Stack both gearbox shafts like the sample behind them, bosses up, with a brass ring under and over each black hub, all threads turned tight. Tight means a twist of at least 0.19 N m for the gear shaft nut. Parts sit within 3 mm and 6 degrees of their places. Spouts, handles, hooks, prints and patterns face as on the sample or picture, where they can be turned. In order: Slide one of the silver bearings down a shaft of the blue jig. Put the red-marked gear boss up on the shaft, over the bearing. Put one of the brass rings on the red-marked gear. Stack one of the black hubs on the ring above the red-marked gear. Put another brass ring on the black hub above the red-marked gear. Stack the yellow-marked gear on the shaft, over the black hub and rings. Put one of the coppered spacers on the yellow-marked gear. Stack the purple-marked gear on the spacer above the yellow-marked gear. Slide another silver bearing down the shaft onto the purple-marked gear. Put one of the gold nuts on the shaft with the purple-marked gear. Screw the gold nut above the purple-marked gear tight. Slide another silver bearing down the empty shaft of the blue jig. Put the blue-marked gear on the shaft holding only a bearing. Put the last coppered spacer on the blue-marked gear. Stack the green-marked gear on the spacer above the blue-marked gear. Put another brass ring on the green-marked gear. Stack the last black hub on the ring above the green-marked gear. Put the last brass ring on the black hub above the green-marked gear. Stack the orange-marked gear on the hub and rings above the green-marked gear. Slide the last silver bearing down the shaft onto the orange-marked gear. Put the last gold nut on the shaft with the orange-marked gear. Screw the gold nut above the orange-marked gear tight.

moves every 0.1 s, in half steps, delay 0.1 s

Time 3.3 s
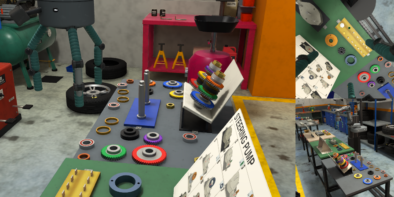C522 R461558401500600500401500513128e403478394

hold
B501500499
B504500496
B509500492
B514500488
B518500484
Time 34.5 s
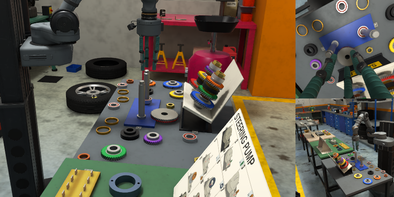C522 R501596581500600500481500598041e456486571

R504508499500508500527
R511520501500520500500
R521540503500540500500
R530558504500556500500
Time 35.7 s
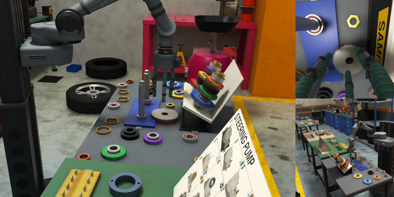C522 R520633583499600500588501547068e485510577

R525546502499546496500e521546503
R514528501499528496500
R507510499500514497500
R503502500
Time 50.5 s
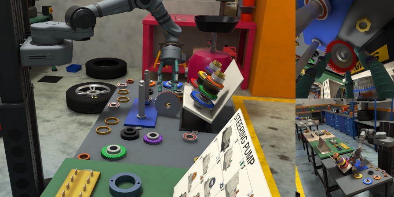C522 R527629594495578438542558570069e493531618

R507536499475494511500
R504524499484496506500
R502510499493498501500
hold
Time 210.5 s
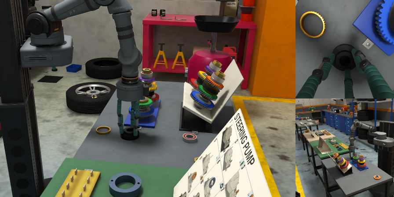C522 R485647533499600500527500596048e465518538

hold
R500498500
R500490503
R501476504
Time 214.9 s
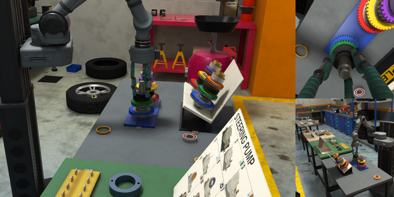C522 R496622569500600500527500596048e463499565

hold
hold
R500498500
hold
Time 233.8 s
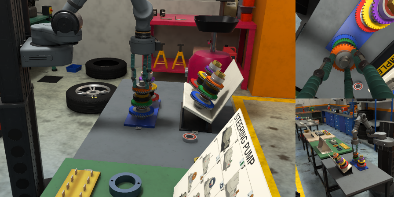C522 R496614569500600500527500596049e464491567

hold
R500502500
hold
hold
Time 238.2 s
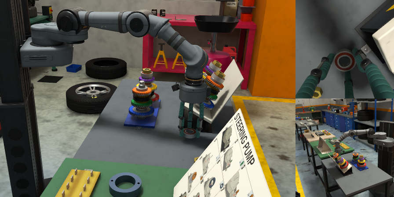C522 R543641528500600499510501599055e493541546

R474402519
R467404529
R458412537501500502500
R445426547
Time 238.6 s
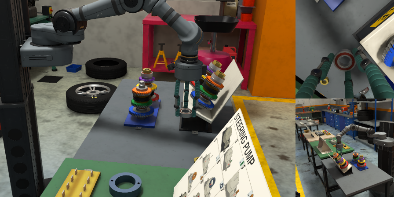C522 R536622534501600499510500599055e486519549

R436440555
R430448560
R426452564
R424454565
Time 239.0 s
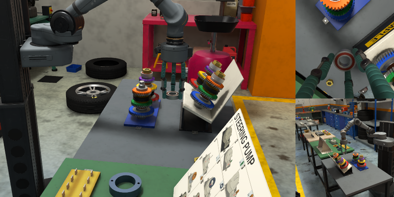C522 R524611544501600499510500599055e478505553

R426454567
R424458568
R424466565
R429476561
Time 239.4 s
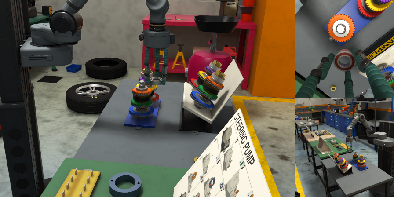C522 R508602558501600499510500599055e464491561

R441484554
R457492539
R473498526
R486500512
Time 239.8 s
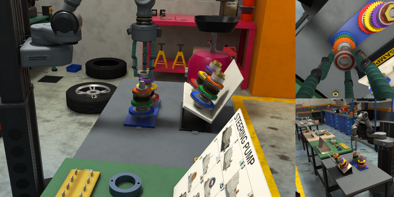C522 R496599569500600500510500599055e453485567

hold
hold
hold
R501516502
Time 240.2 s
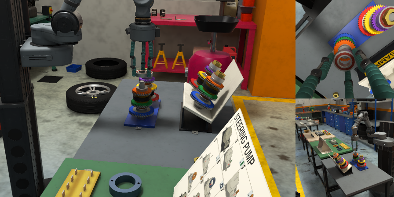C522 R495599569500600500510500599055e453485567

R501534502
R500542500
R500540500
R500532500e517518496
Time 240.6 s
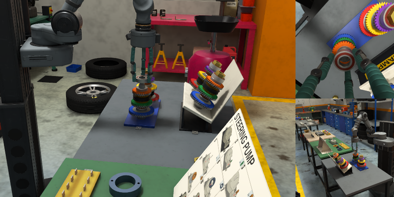C522 R496607569499600500510500599055e459488567

R500524500500500500519
hold
R499502498
R502480499
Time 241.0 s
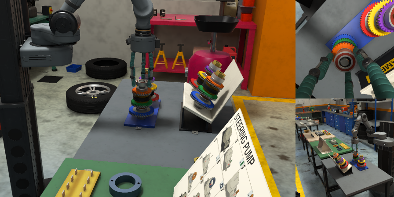C522 R496610569499600500510500599063e461490567

R499466498499500498467
R498474501
R498488501500500500500
hold
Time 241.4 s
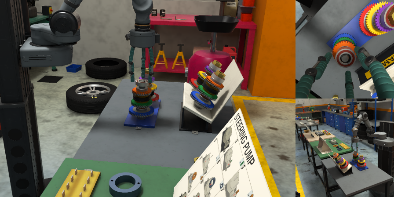C522 R495605569500600499510501599065e457487567

R502500499
hold
hold
hold
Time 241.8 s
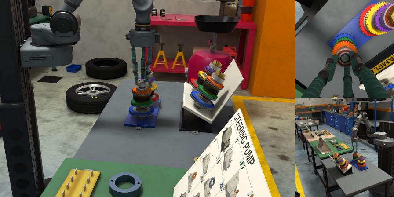C522 R495605569500600500510500599034e457487567

hold
R500512500
R500524500
R500532500
R501544502
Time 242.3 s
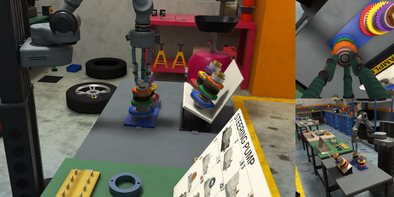C522 R495606569500600499510501599034e458487567

R501552502
R501554502
R500522503
R500506503
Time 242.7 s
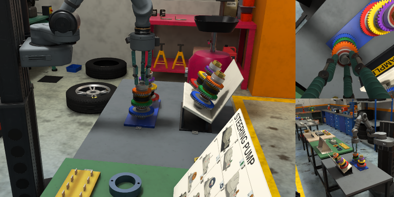C522 R495609569500600500510500599034e460489567

R500502503
hold
hold
hold
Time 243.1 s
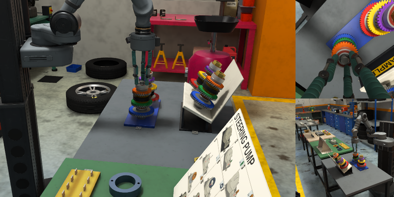C522 R496609569500600500510500599034e459489567

R500500500500500500520
R500494500
R500476500
R500458500
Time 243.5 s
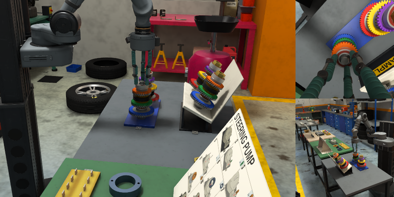C522 R495608569500600500510500599041e459488567

R500452500
R500456500
R500472500
hold
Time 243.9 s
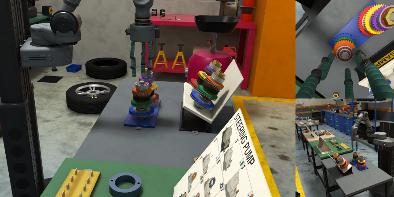C522 R495599569500600500510500599054e452485567

hold
hold
B500499500
B498494498
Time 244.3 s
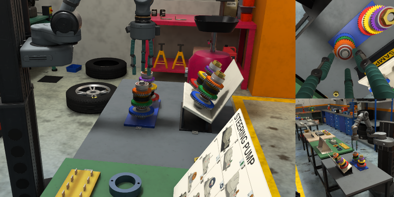C522 R495598569500600500510500599054e452484567

B495484496
B491471493
B487460490
B484451487
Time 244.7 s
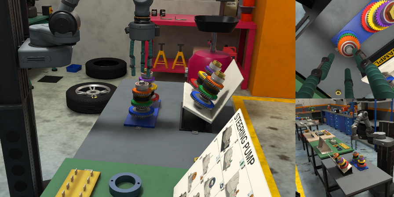C522 R495598562500600499511501599054e451484560

B483444486
B483440485
B482438484
B483438484
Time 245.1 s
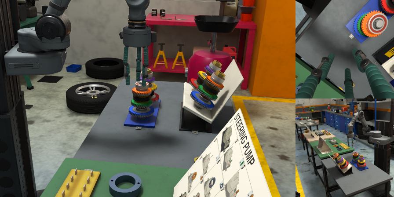C522 R490598532500600500515500599054e446484533

B485440485
B487445486
B489454488
B492463490
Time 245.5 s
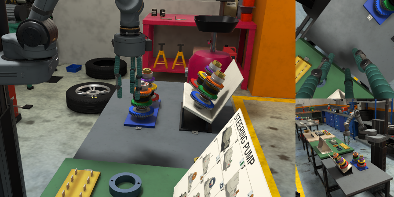C522 R485598500500600500520500598054e442484503

B495474493
B497486497
hold
hold
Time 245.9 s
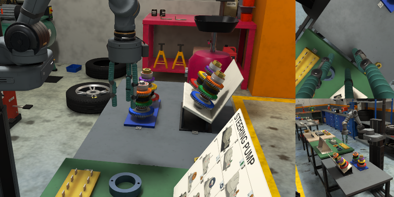C522 R483598485500600500522500598054e439484489

hold
hold
hold
hold
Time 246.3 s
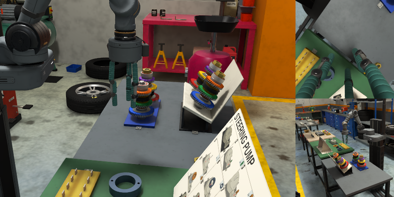C522 R483598487500600500522500598054e439484490

hold
R508506501500498500500
R520514499500494500500
R541528499500488500500
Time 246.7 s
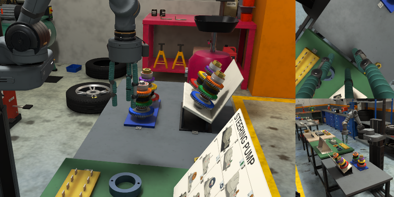C522 R483598486500600500521500598054e440485490

R560540499500484500500
R574550500500480500500
R582556500500478500500
R584556499499476498500
